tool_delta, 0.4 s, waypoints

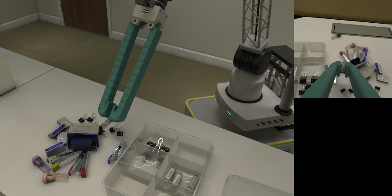R -96 468 604, -37 79 -49, -81 -1 59, 11. Camera 592, 0 57 82, 100 0 0

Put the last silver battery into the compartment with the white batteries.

R503352502509488489496
